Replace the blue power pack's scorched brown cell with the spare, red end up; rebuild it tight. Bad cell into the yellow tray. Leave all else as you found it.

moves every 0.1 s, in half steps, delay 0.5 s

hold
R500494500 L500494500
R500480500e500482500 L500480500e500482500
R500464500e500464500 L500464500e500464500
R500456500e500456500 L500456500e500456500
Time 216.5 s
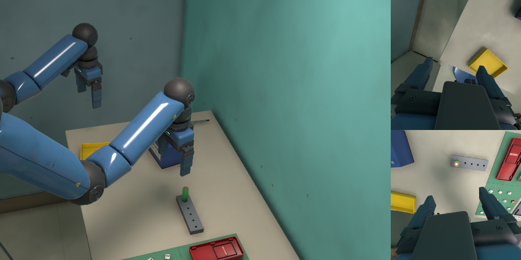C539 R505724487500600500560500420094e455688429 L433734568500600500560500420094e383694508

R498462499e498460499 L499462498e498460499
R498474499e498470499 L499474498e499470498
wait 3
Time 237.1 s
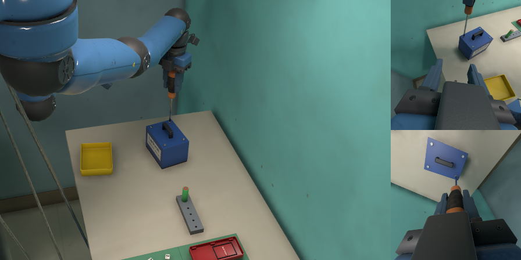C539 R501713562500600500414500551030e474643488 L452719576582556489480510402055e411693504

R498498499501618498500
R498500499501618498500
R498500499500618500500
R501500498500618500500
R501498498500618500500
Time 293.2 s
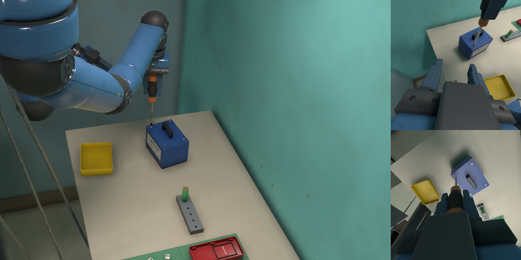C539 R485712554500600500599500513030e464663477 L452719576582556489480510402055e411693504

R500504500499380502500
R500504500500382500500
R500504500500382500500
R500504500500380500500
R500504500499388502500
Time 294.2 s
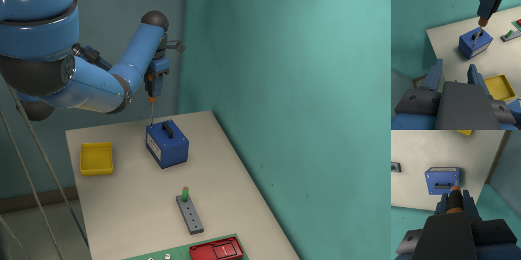C539 R486712554501600500428500570030e464663477 L452719577582556489480510402055e411693504

R499482498500508500500
R500482500500546500500
R499486502500586500500
R500492500500606500500
R500496500500610500500
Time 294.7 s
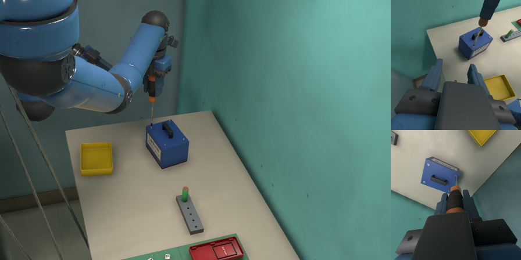C539 R486712554500600500411500545030e464662477 L452719577582556489480510402055e411693504

R500500500500610500500
R500500500500610500500
R501500498500610500500
R501500498500610500500
R500498500500610500500
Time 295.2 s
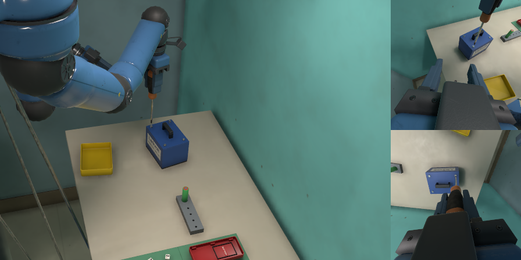C539 R486709554500600500447500585030e464662478 L452719577582556489480510402055e411693504

R500498500500610500500
R498498499500608500500
R498500499500610500500
R500500500500610500500
R501498496500610500500
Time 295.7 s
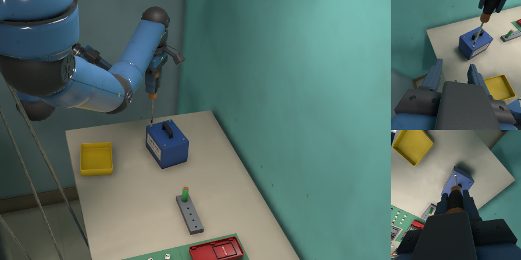C539 R486709554500600500537500593030e464662477 L452719577582556489480510402055e411693504

R506498485501610498500
R512500470501610498500
R519500451503610497500
R525498436505610495500
R527498429508610494500
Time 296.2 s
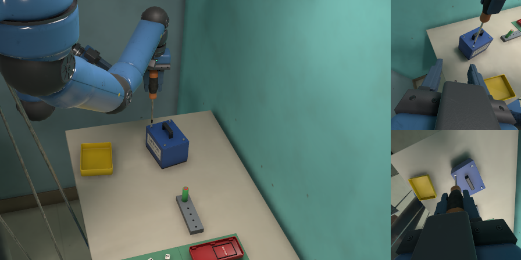C539 R486709554500600500600500505030e464662477 L452719577582556489480510402055e411693504

R527500431508610494500
R521500444507610498500
R514500462508608500500
R507508481508608500500
R502518494508602502500
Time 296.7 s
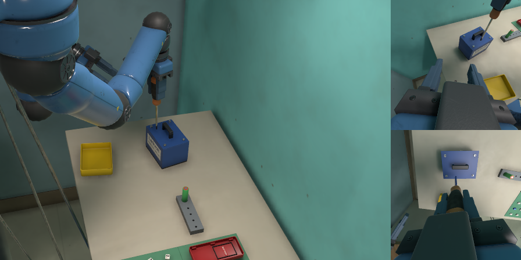C539 R490709544503600502555499417030e464670469 L452719577582556489480510402055e411693504

R499520502504564501500
R499520502500514500500
R498512499496454499500
R499504498492408498500
R499504498490386497500
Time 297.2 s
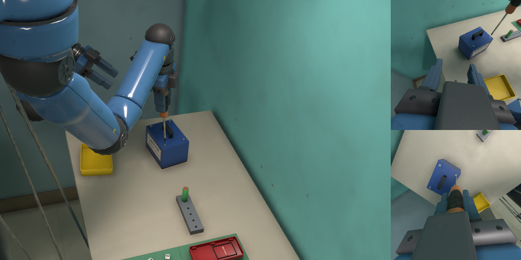C539 R495710531508600503457506410030e464678459 L452719576582556489480510402055e411693504

R500504500490380497500
R500504500490380497500
R500504500490382497500
R501502498490382497500
R501502498490380497500
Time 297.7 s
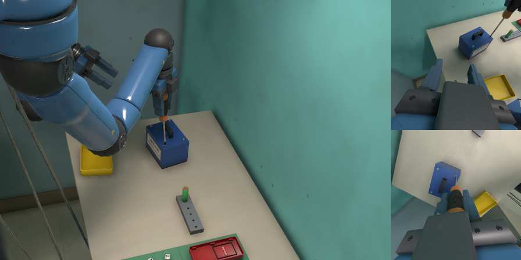C539 R495713531509600503462506407030e463679458 L452719576582556489480510402055e411693504

R498502499490382497500
R498502499489382495500
R500502500490382497500
R502502499490382497500
R500502500490382497500
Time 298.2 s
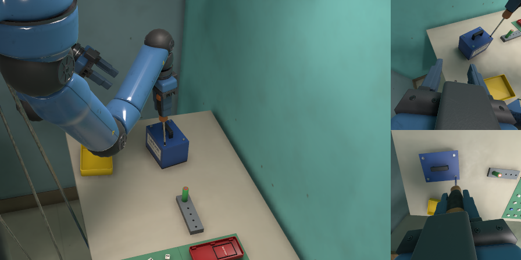C539 R495713531508600503566497425030e463679458 L452719577582556489480510402055e411693504

R500502500490382497500
R500502500490382497500
R500502500490382497500
R500502500490382497500
R500502500490382497500
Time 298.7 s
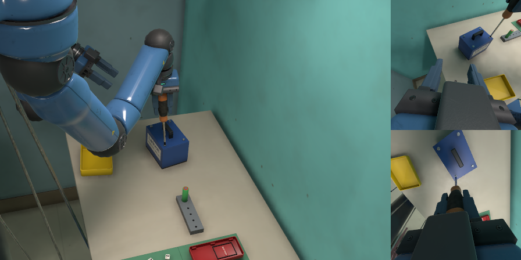C539 R495713531508600503596491527030e463679458 L452719577582556489480510402055e411693504

R500502500490382497500
R500502500490382497500
R500502500490382497500
R500502500492390498500
R500502500494432498500
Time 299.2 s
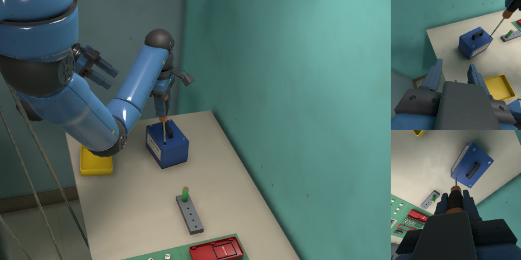C539 R495713531508600503519496598030e463679458 L452719577582556489480510402055e411693504

R500502500498476499500
hold
hold
R500492500
R500482500500508500500
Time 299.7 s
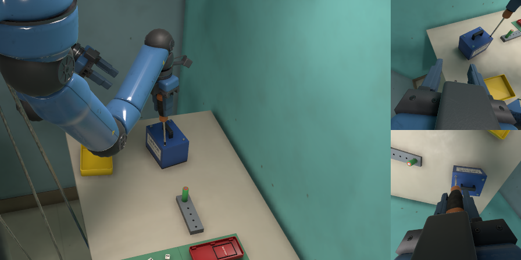C539 R495713531509600503422505562030e463679458 L452719577582556489480510402055e411693504

R500484500504550501500
R500494500508594502500
R499498498510614503500
R499498498512616503500
R498498499512616503500
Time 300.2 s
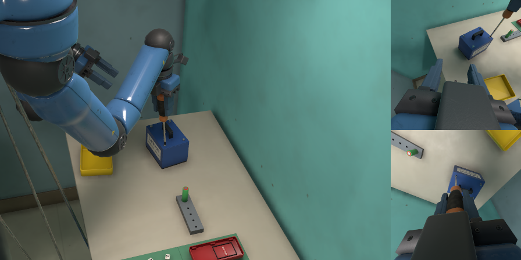C539 R495713531509600503416506554030e463679458 L452719577582556489480510402055e411693504

R500500500509618505500
R500500500509618505500
R498498499510618503500
R498498499510618503500
R498500499510618503500
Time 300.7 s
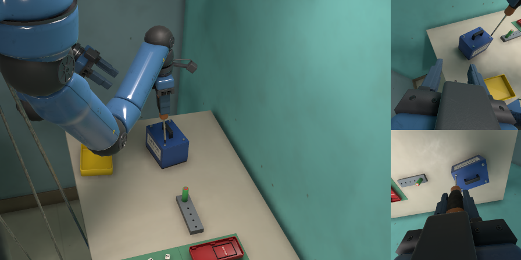C539 R495711531509600503480499598030e463679458 L452719577582556489480510402055e411693504

R500500500510618503500
R500498500510618503500
R500498500511618505500
R498500499511618505500
R500500500510618503500
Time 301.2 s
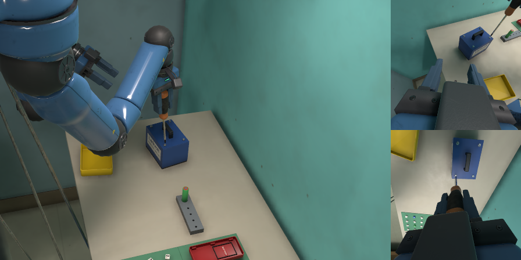C539 R495711531509600503579491560030e463679458 L452719577582556489480510402055e411693504

R499498502510618503500
R499498502510618503500
R500500500510618503500
R500502500510618503500
R500504500512618503500
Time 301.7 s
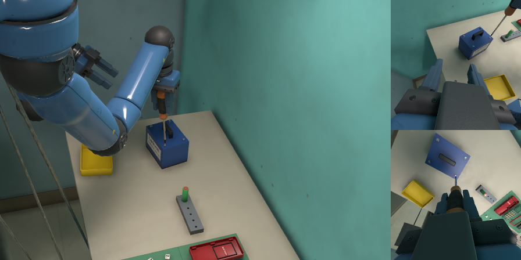C539 R495711531508600503589494454030e463678458 L452719577582556489480510402055e411693504

R500504500512618503500
R500504500510610503500
R500508500506568502500
R500512500502516501500
R500508500496454499500
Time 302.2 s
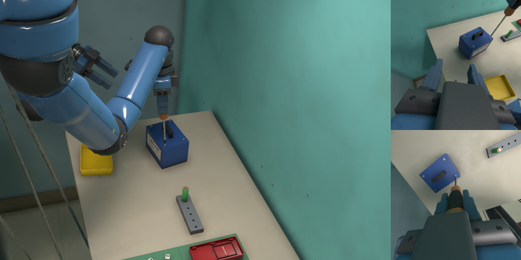C539 R495711531508600502498503400030e463678459 L452719577582556489480510402055e411693504

R498502499492406498500
R499502498490386497500
R499502498488380497500
R501502498488380497500
R501502498488382497500
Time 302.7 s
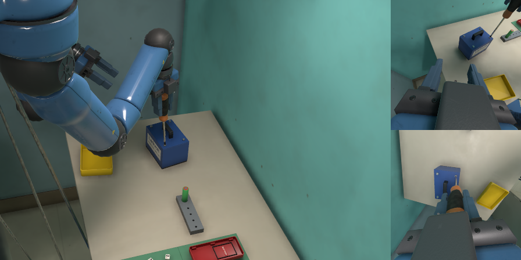C539 R495713531509600503432508427030e463679458 L452719577582556489480510402055e411693504

R501502498488382497500
R501502498488382497500
R501502498490380497500
R501502498490382497500
R501502498490382497500
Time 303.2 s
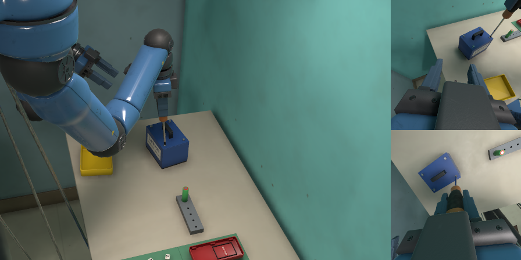C539 R494713531508600503526501403030e463679458 L452719577582556489480510402055e411693504

R500502500488380497500
R500502500488380497500
R500502500490382497500
R501502498490382497500
R501502498490382497500
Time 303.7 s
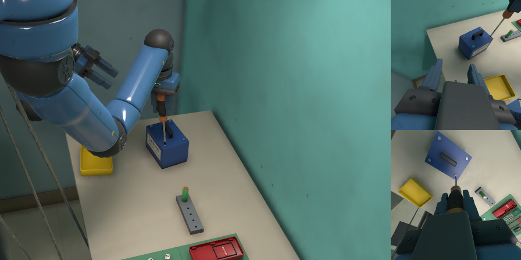C539 R495713531508600503598493480030e463679458 L452719576582556489480510402055e411693504

R500502500490382497500
R500502500490380497500
R500502500490380497500
R500502500490382497500
R500502500490382497500
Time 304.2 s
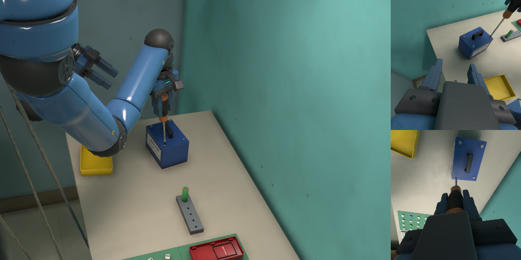C539 R495713531509600503560493580030e463679458 L452719577582556489480510402055e411693504

R500502500490390497500
R500502500494430500500
R500502500498474501500
hold
hold
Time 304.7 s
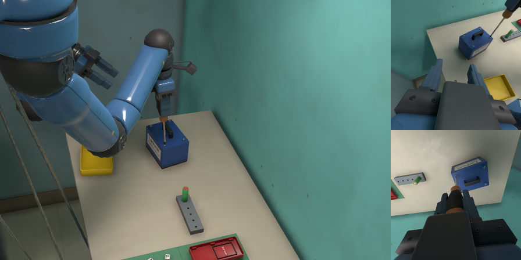C539 R495713531509600503455501589030e463679458 L452719577582556489480510402055e411693504

R498492499
R498482499500508500500
R500484500504550501500
R500492500508594502500
R501498498510614503500
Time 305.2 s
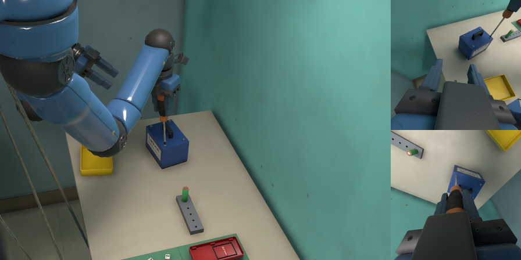C539 R495713531508600503416505553030e463679458 L452719577582556489480510402055e411693504

R501498498510618503500
R500500500510618503500
R498498499510616503500
R498498499512618503500
R498500499512618503500
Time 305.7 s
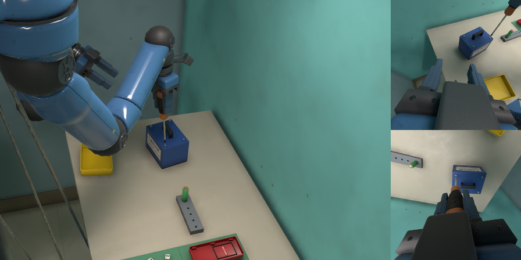C539 R495711531508600503440503580030e464678458 L452719577582556489480510402055e411693504

R498500499509618505500
R498500499509618505500
R500498500510618503500
R500498500510618503500
R498498499510618503500
